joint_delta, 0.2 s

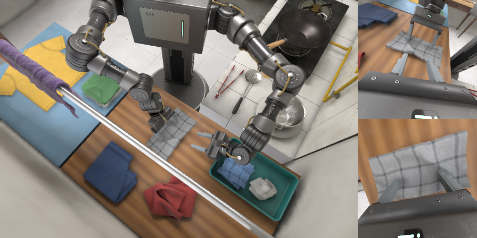R joints 106 -3 -116 93 -44 3 -56, 524 94 796, 16 34 -93, 90 -44 0, 100. L joints 97 46 -113 76 -34 65 -135, 570 236 866, -20 -86 -47, -97 23 0, 50. Torso joints 577. Base. Camera 841 224 1751, -37 -9 -93, -22 98 -1

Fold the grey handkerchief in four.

R497500498499501499499500 L500499500498500501500500 B500500500
